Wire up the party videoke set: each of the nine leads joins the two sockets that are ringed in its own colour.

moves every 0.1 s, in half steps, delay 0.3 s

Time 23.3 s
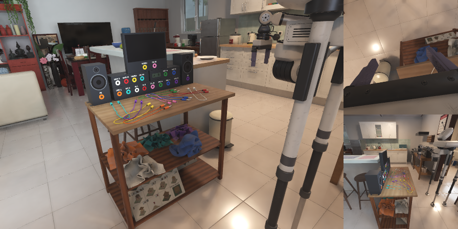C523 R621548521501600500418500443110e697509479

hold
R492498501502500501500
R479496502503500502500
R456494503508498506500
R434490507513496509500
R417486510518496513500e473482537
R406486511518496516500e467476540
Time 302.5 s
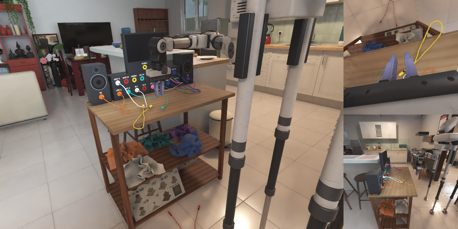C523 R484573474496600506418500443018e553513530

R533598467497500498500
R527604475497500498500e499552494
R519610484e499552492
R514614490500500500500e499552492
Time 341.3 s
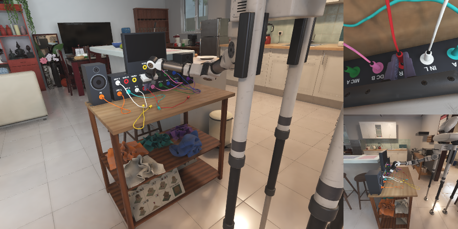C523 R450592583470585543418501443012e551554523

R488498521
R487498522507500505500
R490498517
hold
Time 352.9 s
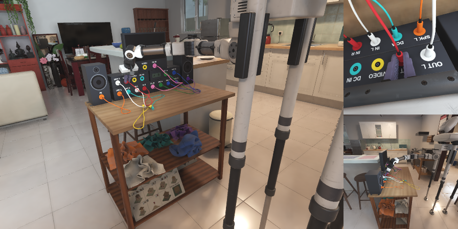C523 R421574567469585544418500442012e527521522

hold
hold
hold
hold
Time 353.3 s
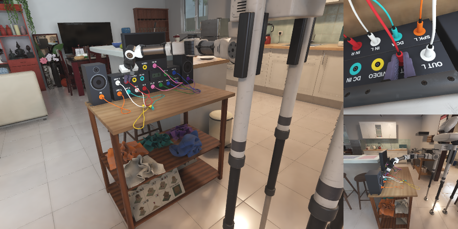C523 R421574567469585544419500442012e527520522

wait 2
R501496498
R503492495
R507486490500496500500
R510482485500490500500
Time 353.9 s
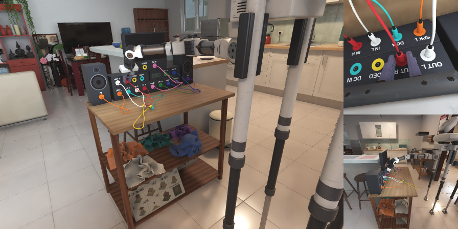C523 R421574567469585544419500442026e528520522

R516476482500484500500
R519472477498478499500
R524472473498472499500
R525476471500466500500
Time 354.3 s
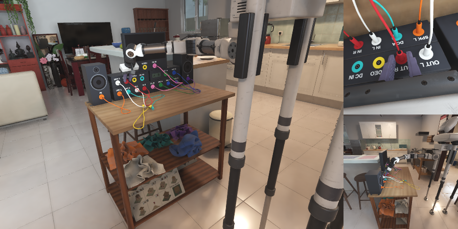C523 R422571565468584543420500439026e530518523

R528484471500462500500
R528492471500460500500e554498517
R528500471500458500500
R530506472500458500500
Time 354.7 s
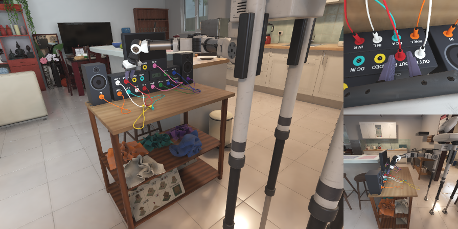C523 R427566560460585536433500426026e540517527

R530510472498458499500
R530514472498460499500
R531518470498460499500
R531518470500458500500e541520505
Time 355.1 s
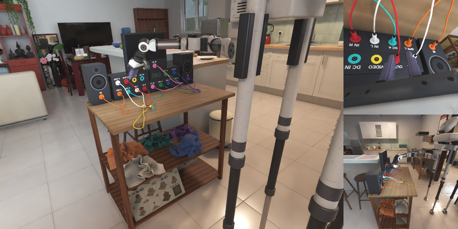C523 R432565554453584525454500411026e551518530

R530518472500458500500e535518503
R530516472500458500500
R528516471498460499500
R529520469498460499500
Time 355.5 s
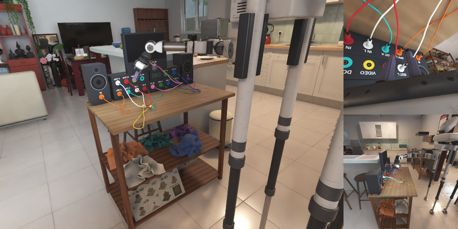C523 R439568548447585508484500401026e559523531

R528518471500458500500
R530516472500458500500
R528516471500458500500e511516498
R528516471501460498500
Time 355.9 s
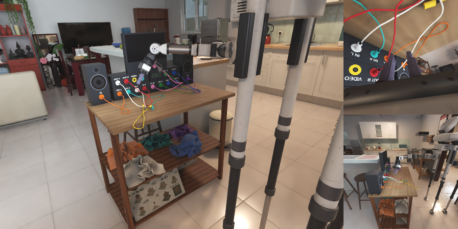C523 R445571542447585493513500401026e565528531

R528518471501460498500
R528518471500458500500
R527518473500458500500
R526516470500458500500e496508499
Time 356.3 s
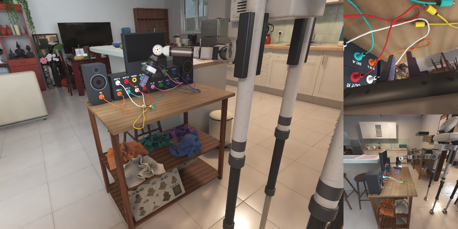C523 R451574536451585478541500409026e568531531

R525516469498458499500
R526516470500460497500
R526516470501460498500
R526516470500458500500
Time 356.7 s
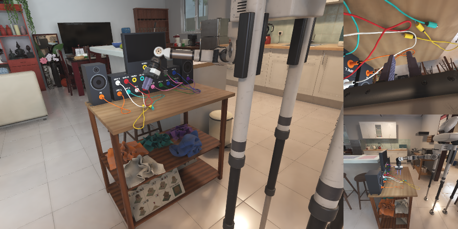C523 R456578530459584465565500424026e568535530

R526516470500458500500
R525518469500460500500e486502500
R521518471500460500500
R519520474500458500500
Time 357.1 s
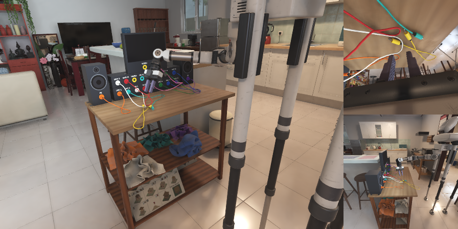C523 R462581524471585455584500446026e566537530

R512524477501458498500
R508526479501460498500
R503526482500462500500
R502524487500464500500e463498496
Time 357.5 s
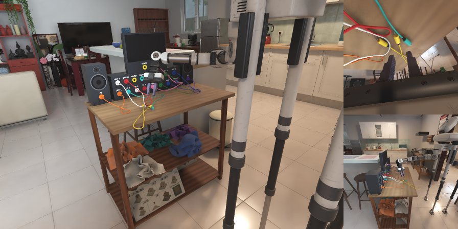C523 R466585518485584449596501473026e563538530

R500522490500468500500
R500518493501474498500
R499512494500484500500
R500508497500490500500
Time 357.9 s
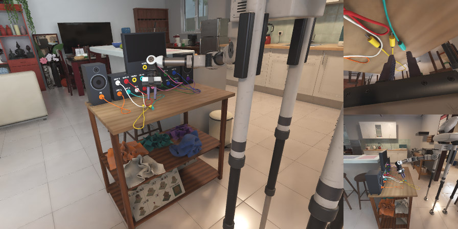C523 R467590515499585447600501499026e556540528

hold
hold
hold
R502510494500498500492
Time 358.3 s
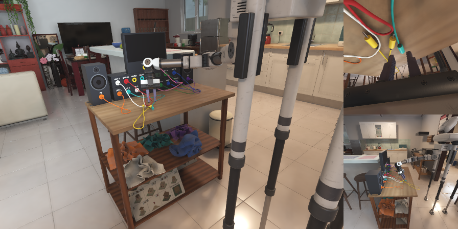C523 R467593513507585447599500513026e552540528

R504522488501494498500
R506534482501492498500
R504538481
R504532483502498501500
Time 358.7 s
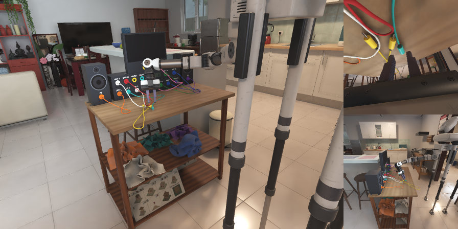C523 R467594513508585447599500515026e552540528

R503520490e506504499
R502508494
hold
hold
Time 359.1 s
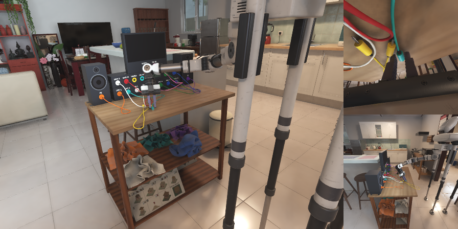C523 R468600509509585448598500518018e551544527

R500500500498500499482
hold
hold
hold
hold
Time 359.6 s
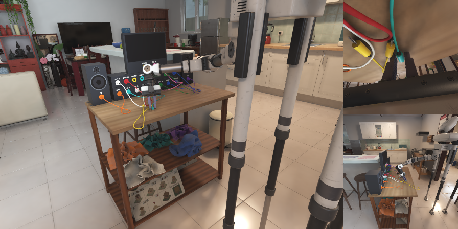C523 R468601509510585448598500518018e552543527

hold
R499498502
R500494503
R500488507502502501500
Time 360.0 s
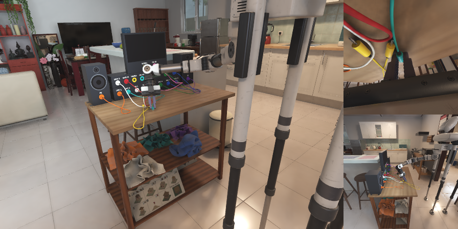C523 R468601509510585448598500518012e551543527

R499480512502506501500
R498474516500514500500
R498468520500520500500
R497464525499528502500
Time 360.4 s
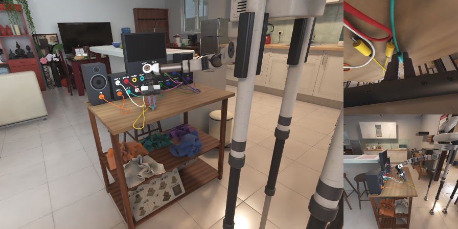C523 R468600509509585448598500517012e552543527

R496462527499534502500e530486509
R497464525500538500500e533486509
R499464526500540500500e536486508
R497466528500542500500e538494505
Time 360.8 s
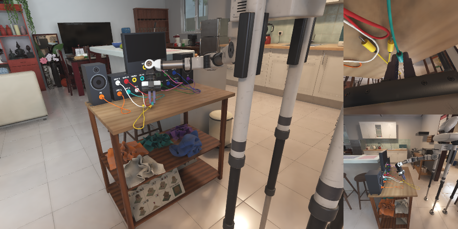C523 R468594513502585448600500504012e555541528

R498470530499542502500e538492505
R497476532499542502500
R496478534500540500500
R494482535500540500500
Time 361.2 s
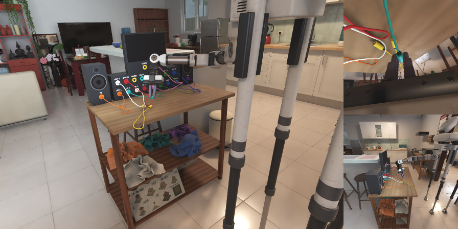C523 R467587519488585449597500477012e562539529

R493486537500542500500
R494490540499542502500e529494501
R494490540500542500500
R494490540500542500500
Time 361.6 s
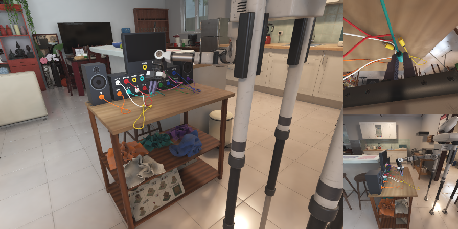C523 R466582525474585454587500450012e569538530

R492490539500542500500
R492490539502542501500
R492488539502542501500e519486501
R493488537500540500500e516484502
